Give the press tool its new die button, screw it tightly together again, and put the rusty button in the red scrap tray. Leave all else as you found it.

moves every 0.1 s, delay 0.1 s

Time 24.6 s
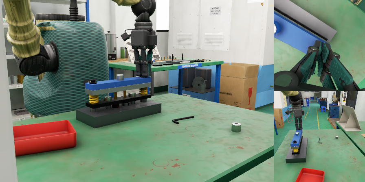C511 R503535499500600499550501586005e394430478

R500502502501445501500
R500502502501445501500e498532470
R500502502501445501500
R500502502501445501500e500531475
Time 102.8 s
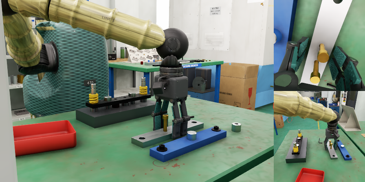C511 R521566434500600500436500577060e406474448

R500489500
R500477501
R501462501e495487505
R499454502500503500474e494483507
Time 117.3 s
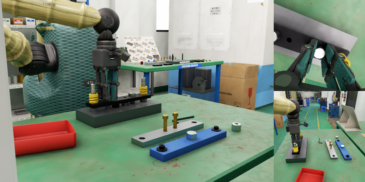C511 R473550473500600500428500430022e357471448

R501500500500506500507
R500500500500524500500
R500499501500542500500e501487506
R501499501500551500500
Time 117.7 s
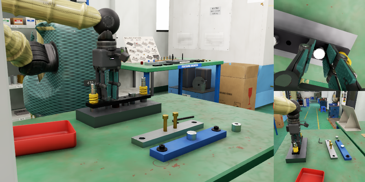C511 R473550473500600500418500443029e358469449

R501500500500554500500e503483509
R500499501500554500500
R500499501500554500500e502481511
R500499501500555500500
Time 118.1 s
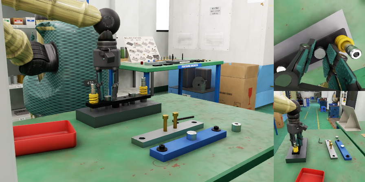C511 R473550473500600500402500517029e359462452

R500500500500555500500e504479513
R500499500500554500500
R500500500500554500500e506478515
R501500500499555500500e507477516
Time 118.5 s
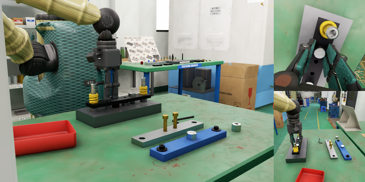C511 R473550473500600500445500584029e361453458

R500500501499555500500
R500499501500555500500e509474520
R500499501500554500500
R501500500500554500500e512473524
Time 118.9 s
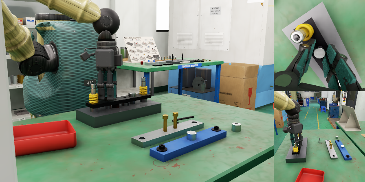C511 R473550474500600500524500597029e364442466

R501499500500555500500
R500499500500555500500e516472528
R500499501499554500500e517472530
R500500501499554500500
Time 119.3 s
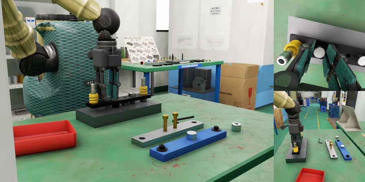C511 R474550473500600500587500549029e370430477

R500499500500554500500e523472536
R500499500500554499500e524474536
R500500500500555499500e527476538
R500500501500555500500e530478540
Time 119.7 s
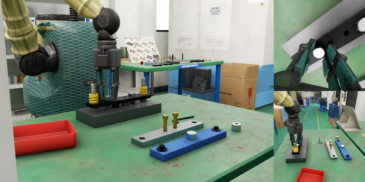C511 R474550473500600500595500470029e380418492

R501499501500554500500
R501499500499554500500e533484542
R500500500500552500500
R500500500500534500500
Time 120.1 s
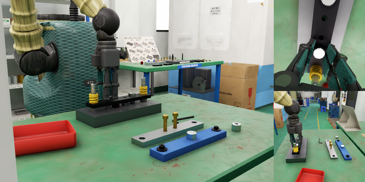C511 R474550474500600500543500410029e394410510

R500500500500510500471
R500500500500481500500e487504485
R499500500500458500500
R499500500500447500500e467515459
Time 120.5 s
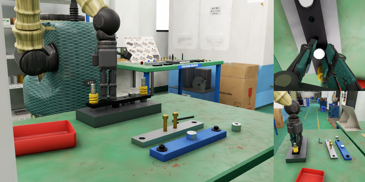C511 R474550474500600500526500403023e397409514

R500500500500444500500
R500500500500444500500e467522455
R500501500500445500500
R501501499501445500500e470528457
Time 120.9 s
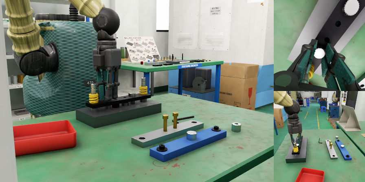C511 R473550474500600499588500452022e384416497

R501501499501445500500e472531458
R501501500501445500500e475532460
R501501500501445500500
R501501500501445500500e481531467
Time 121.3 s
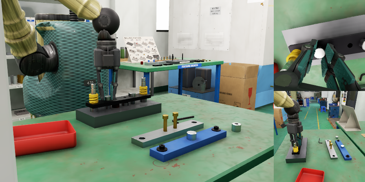C511 R473550474500600500595501531021e372427481

R501501500500445500500e483532469
R501501500500445500500
R501501500501445500500e488529475
R501501500500445500500
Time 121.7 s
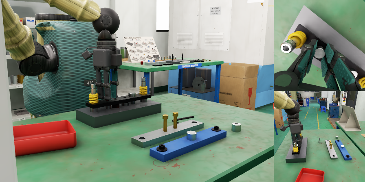C511 R473550473500600500542500591021e365440468

R501501500500445500500e491528478
R501501500501444500500
R501501500501444500500e493526482
R501501500500445500500
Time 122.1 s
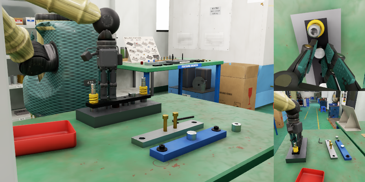C511 R473549473500600500462500592021e361451459

R501501500500445500500e495524485
R501501500500445500500
R501501500501445500500e496523487
R501500500500446501500
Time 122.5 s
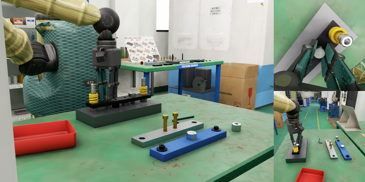C511 R473549473500600500406500535021e359461453

R501500500500447500500e498519490
R501500500501447500500
R501500500500448501500e500518491
R501500500500463500500
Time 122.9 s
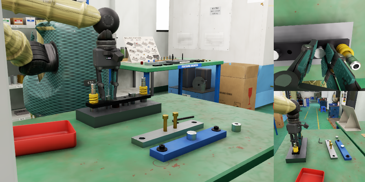C511 R473549473500600500409500457021e358469449

R501500500500484500500
hold
hold
R500500500500500500500
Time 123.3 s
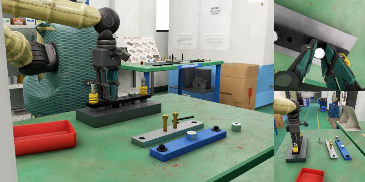C511 R473549473500600500429500430021e357472447

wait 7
R500500500500502500510
R500500500500507500507
R500500500500524500500
R500499501500542500500e502488506
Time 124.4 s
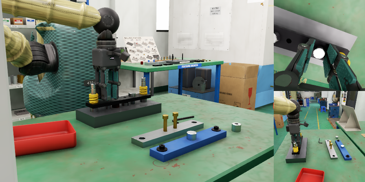C511 R473549473500600500423500436029e357472448

R501499501500552500500
R501500501500554500500e503482509
R500500501500554500500
R500499501500555500500e503481511
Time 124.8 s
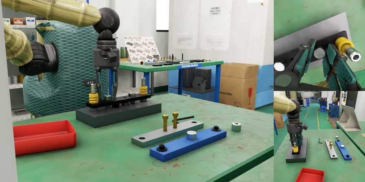C511 R473549473500600500400500507028e358465451

R500499500500555500500
R500500500500555500500e505479513
R500500501499555500500e505479514
R500499501499554500500
